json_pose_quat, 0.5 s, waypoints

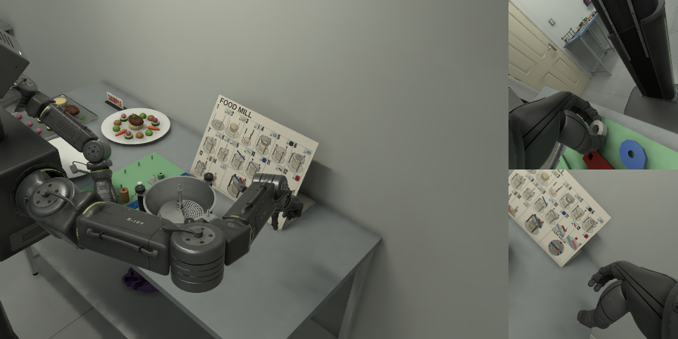R 534 -419 212, 0 0 -100, 100 9 0, 40, tips 13 13 104, 20 65 105, 5 66 105, -8 34 55, -18 33 50. L 326 100 30, 0 0 -100, 50 87 0, 20, tips 13 -22 105, 21 -53 106, 5 -55 106, -8 -34 52, -18 -33 47. Base. Camera -224 -929 1063, 62 50 -60, 66 -75 5
{"right": {"position": [0.534, -0.419, 0.212], "rotation": [0.002, -0.675, -0.738, -0.001], "gripper": 0.040, "thumb": [0.013, 0.013, 0.104], "index": [0.020, 0.065, 0.105], "middle": [0.005, 0.066, 0.105], "ring": [-0.008, 0.034, 0.055], "little": [-0.018, 0.033, 0.050]}, "left": {"position": [0.326, 0.100, 0.030], "rotation": [0.001, 0.258, 0.966, 0.000], "gripper": 0.020, "thumb": [0.013, -0.022, 0.105], "index": [0.021, -0.053, 0.106], "middle": [0.005, -0.055, 0.106], "ring": [-0.008, -0.034, 0.052], "little": [-0.018, -0.033, 0.047]}, "base": [0.000, 0.000, 0.000]}

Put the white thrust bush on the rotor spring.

{"right": {"position": [0.534, -0.418, 0.212], "ring": [-0.008, 0.034, 0.056]}, "left": {"position": [0.349, 0.060, 0.160], "rotation": [0.002, 0.196, 0.981, -0.005], "gripper": 0.005, "thumb": [0.014, -0.035, 0.101], "index": [0.019, -0.046, 0.104], "middle": [0.005, -0.048, 0.103], "ring": [-0.008, -0.034, 0.049], "little": [-0.018, -0.034, 0.044]}}
